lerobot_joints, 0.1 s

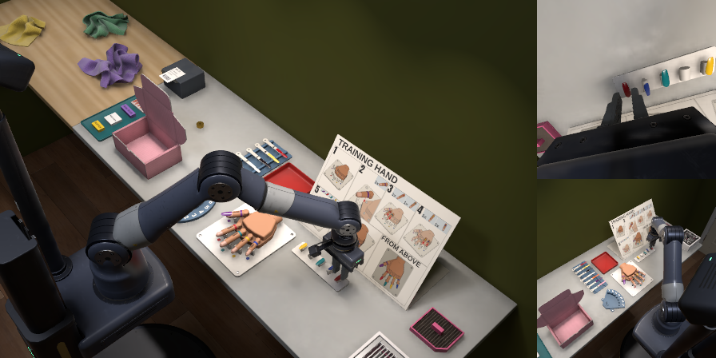R joints 40 57 55 0 67 -39, 512 -384 49, 1 -1 -100, 3 100 -1, 20. Torso joints 503. Base. Camera -287 -1006 1444, 46 52 -72, 75 -66 -1
{"j1.pos": 40.3, "j2.pos": 57.4, "j3.pos": 55.2, "j4.pos": -0.2, "j5.pos": 66.7, "j6.pos": -38.7, "grip.pos": 18, "t1.pos": 503.1, "forward.pos": 0.0, "left.pos": 0.0, "turn_left.pos": 0.0}

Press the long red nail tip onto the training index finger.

{"j1.pos": 40.2, "j2.pos": 57.2, "j3.pos": 55.5, "j4.pos": -0.2, "j5.pos": 66.6, "j6.pos": -38.6, "grip.pos": 18, "t1.pos": 503.1, "forward.pos": 0.0, "left.pos": -0.1, "turn_left.pos": 0.0}
